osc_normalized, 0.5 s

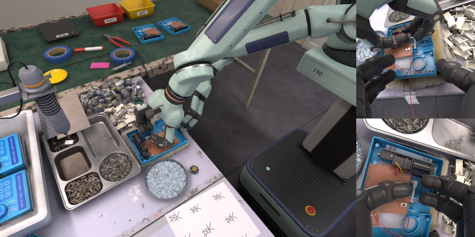R 775 -323 34, 39 -20 -90, 15 -95 28, 12, tips 0 -18 158, 15 16 160, -15 17 160. L 680 -335 46, 79 16 -58, 3 -97 -24, 69, tips 0 46 177, 15 -44 178, -15 -47 178. Camera 932 65 582, -37 -54 -75, -84 54 3

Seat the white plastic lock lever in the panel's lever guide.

[0.030, -0.003, 0.124, 0.000, 0.000, 0.000, 0.84, 0.000, -0.006, 0.004, 0.000, 0.000, 0.000, 0.000, 0.000, 0.000, 0.000, 0.000, 0.000, 0.000, 0.000, 0.000, 0.11, 0.000, 0.000, 0.000, 0.000, 0.000, 0.000, 0.000, 0.000, 0.000]
